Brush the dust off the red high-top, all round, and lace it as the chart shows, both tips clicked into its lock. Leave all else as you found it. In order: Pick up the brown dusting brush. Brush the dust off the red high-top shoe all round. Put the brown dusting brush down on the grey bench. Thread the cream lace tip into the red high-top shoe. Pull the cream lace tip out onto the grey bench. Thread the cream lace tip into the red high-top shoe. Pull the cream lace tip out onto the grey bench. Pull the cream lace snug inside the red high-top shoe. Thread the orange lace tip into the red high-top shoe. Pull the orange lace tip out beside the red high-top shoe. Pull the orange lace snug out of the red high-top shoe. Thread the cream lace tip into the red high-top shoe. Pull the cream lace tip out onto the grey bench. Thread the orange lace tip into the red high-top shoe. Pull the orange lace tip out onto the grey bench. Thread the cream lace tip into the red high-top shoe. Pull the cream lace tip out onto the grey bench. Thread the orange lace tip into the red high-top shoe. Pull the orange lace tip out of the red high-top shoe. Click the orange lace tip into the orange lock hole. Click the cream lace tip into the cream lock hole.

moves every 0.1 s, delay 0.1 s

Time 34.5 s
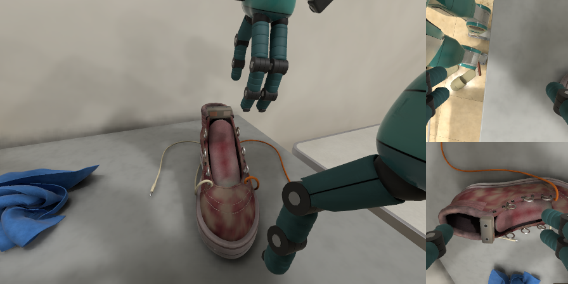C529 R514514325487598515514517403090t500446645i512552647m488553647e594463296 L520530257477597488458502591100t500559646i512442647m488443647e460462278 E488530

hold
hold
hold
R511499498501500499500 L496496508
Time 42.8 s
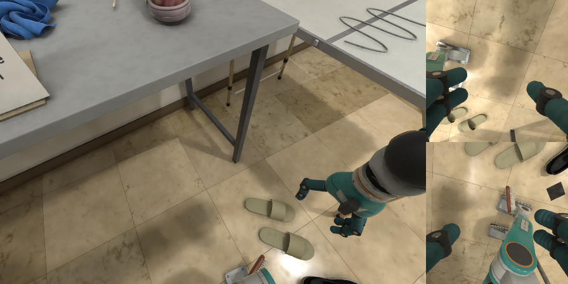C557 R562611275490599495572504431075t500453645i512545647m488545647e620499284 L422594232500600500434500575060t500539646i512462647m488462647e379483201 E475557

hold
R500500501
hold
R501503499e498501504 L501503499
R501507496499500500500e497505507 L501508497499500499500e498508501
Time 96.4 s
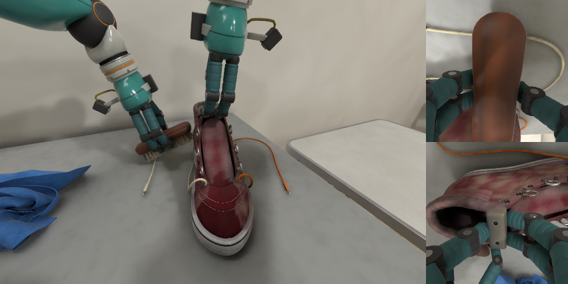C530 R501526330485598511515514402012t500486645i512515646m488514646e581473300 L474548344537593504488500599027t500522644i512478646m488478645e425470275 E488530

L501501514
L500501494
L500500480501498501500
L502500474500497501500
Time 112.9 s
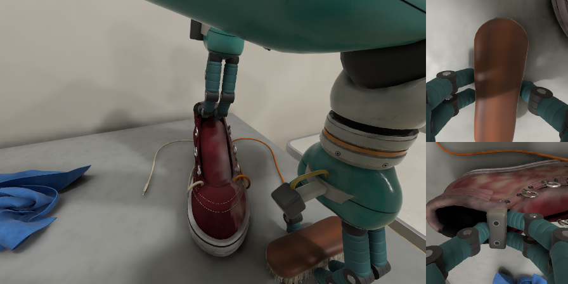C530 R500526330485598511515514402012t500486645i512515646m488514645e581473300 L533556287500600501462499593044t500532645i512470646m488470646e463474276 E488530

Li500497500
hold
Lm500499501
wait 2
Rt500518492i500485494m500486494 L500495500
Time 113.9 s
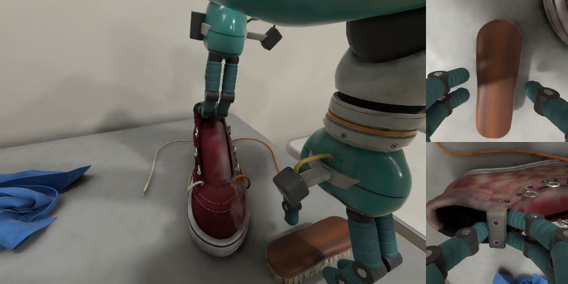C530 R500526330484598512515514402016t500483646i512517647m488516646e581473300 L533551287500600501462499593055t500537645i512464646m488464647e462472277 E488530

Rt500492499i500507500m500507500 L500487500
Rt500490500i500510500m500510501 L500493500
Ri500507500m500507501
Ri500503500
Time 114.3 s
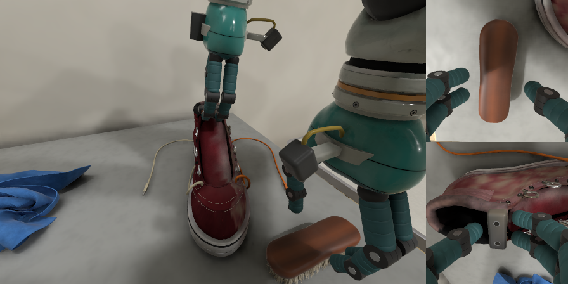C530 R500526330484598512515514402032t500475645i512524646m488524646e581473300 L533546287500600501462499593055t500537645i512464646m488464647e461468277 E488530

Rt500499500
Rm500501500
hold
R500499500t500495500i500504500m500505500 L500498500
R501494499t500487500i500513500m500513500 L500489500
R503488497t500486500i500515500m500514500 L498477501
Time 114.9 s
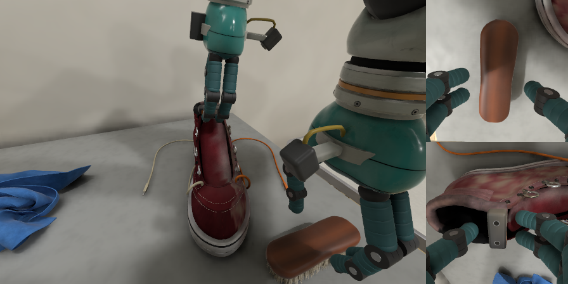C530 R500526330484598512515514402040t500471645i512528646m488528646e581473300 L533545287500600501462499593055t500537645i512464646m488464647e461468277 E488530

R507480495i500511500m500511500 L490467503500501500500
R513476494 L479463505501503499500e475474503
R525478494 L465467508502504498500e459475502
R538484496 L453473510503505498500e448480499
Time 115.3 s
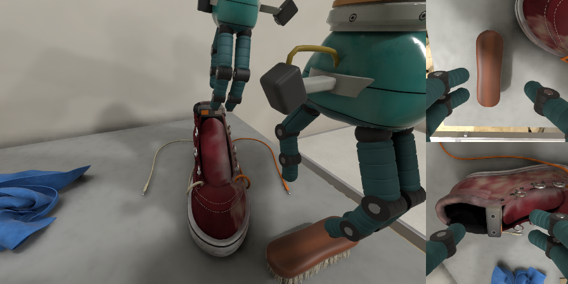C530 R505517328484598512515514402065t500459645i512540646m488540647e584469300 L527531289501600502465498594055t500537645i512464646m488464647e455460278 E488530

R548488498 L448476512503506498500e443484495
R550491498 L448477512503506498500e444485491
R542494498 L448478511503506498500e445487487
R528496499 L451478510503506498500e449489483
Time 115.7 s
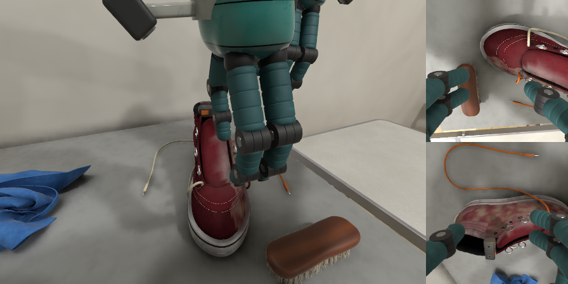C530 R525512326484598512515514402065t500458645i512541646m488541647e601465293 L505521294505600507473494596055t500537645i512464646m488464647e432452276 E488530

R514497500 L459482509503504498500e459491484
R505499500 L471488507502503499500
L485495504
L496497501
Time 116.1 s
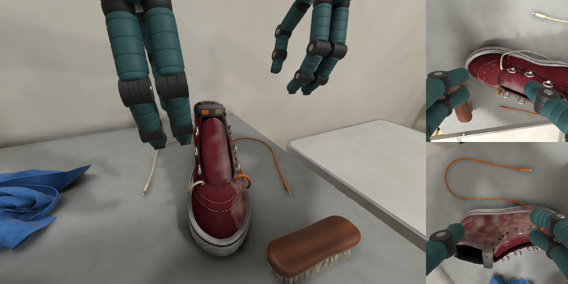C530 R530511326484598511515514402065t500458645i512541646m488541647e607463290 L489514297509599511478491597055t500537645i512464646m488464647e414449270 E488530

hold
hold
R500502492499498498500 L502500506
R501505481498496496500 L504501512501501500500
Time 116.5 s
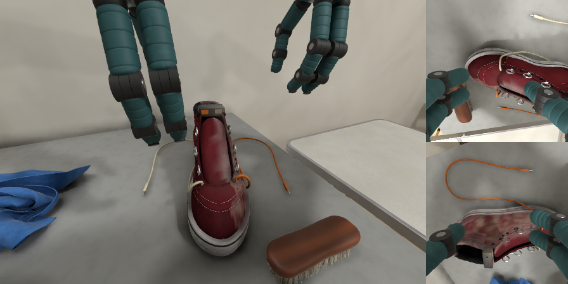C530 R530511326485598511515514402065t500458645i512541646m488541647e607463290 L489514297508599511478491597055t500537645i512464646m488464647e413448269 E488530

R502507467497493494500 L507501520
R503509457496490493500 L509501526501502499500
R504511453495489492500 L510500529502502499500
R504514453494490492500 L510501530502502499500
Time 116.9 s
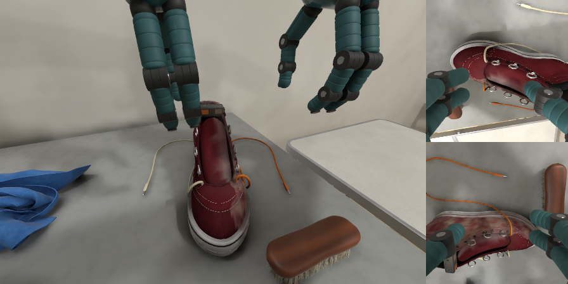C530 R531514313491599507525509404065t500458645i512541646m488541647e608463289 L492514305509599512480490598055t500537645i512464646m488464647e417450271 E488530

R505522459495493494500 L510501530502502499500
R507531465497496496500 L510501530502501499500
R509539471e508515494 L510501530502501499500
R509540477499499500500 L510500528502502499500
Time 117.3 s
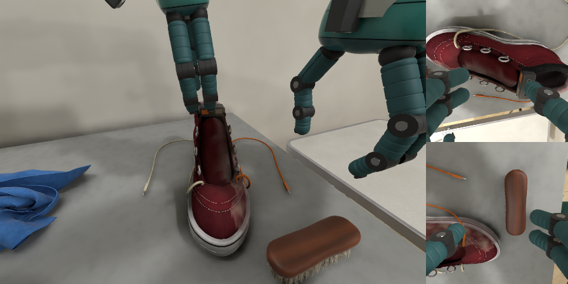C530 R534525294500600500537500407065t500458645i512541646m488541647e608467289 L496514320510599514483488598055t500537645i512464646m488464647e424452274 E488530

R507533483 L508500522502502500500
R505523488 L505501515502501500500
R502511494 L502500508
hold
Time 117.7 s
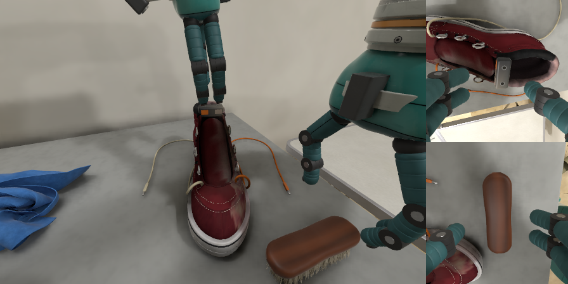C530 R537537287500600499537499407065t500458645i512541646m488541647e611474286 L499514328511598515485486598055t500537645i512464646m488464647e431454276 E488530

hold
hold
R498504500t500503500i500498500m500498500
R496509499t500512499i500491500m500491500
R493514498501500500500t500503500i500497500m500497500
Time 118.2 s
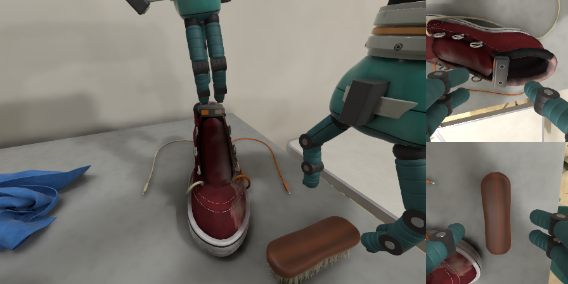C530 R537538287500600499537499407065t500459645i512541646m488541647e611475286 L499514328511598516485486598055t500537645i512464646m488464647e431454276 E488530

R491517497t500513498i500489499m500489499
R493515498t500496500i500501500m500501500
R495511498500501500500
R497506499t500493501
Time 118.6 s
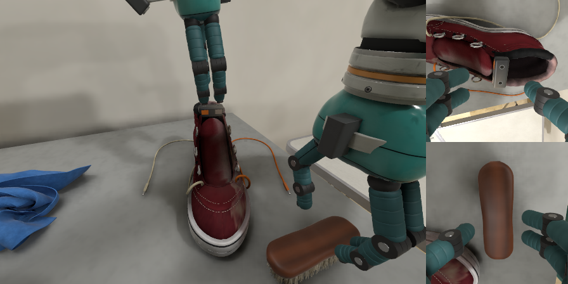C530 R534545286500600500537500407047t500469644i512532646m488532646e608480287 L499514328511598516485486598055t500537645i512464646m488464647e431454276 E488530

hold
hold
hold
R500503500
R499507500
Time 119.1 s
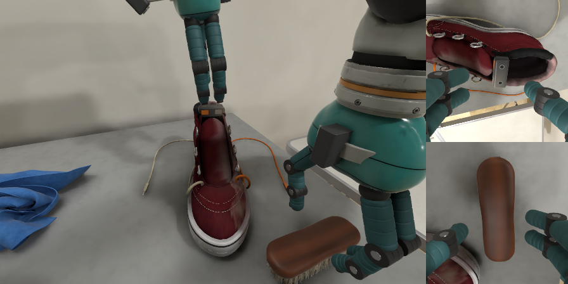C530 R533546286500600500536500407058t500462645i512536646m488536647e607481288 L499514328511598516485486598055t500537645i512464646m488464647e431454276 E488530

R499512500
R499515500
R499516500
R500516500
